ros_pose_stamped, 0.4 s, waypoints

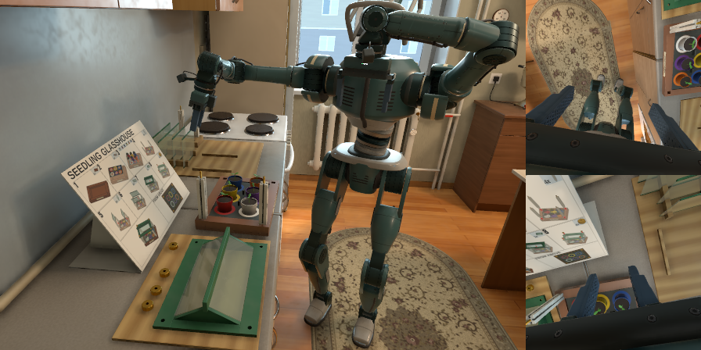R 478 -466 249, 11 -24 -96, -92 -39 -1, 44. L 413 53 378, 0 0 -100, 0 -100 0, 110. Base. Camera 1346 277 596, -79 -44 -42, -50 87 2
right_pose: {position: {x: 0.4785, y: -0.4665, z: 0.2489}, orientation: {x: 0.824, y: -0.550, z: 0.115, w: 0.071}}
right_gripper: {position: 0.0444}
left_pose: {position: {x: 0.4135, y: 0.0531, z: 0.3777}, orientation: {x: 1.000, y: 0.001, z: 0.000, w: 0.001}}
left_gripper: {position: 0.1100}
base: {forward: 0.0000, left: 0.0000, turn_left: 0.000}

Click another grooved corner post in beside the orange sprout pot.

right_pose: {position: {x: 0.3664, y: -0.5636, z: 0.2531}, orientation: {x: 0.829, y: -0.544, z: 0.109, w: 0.073}}
left_pose: {position: {x: 0.4135, y: 0.0531, z: 0.3777}, orientation: {x: 1.000, y: 0.001, z: 0.000, w: 0.000}}
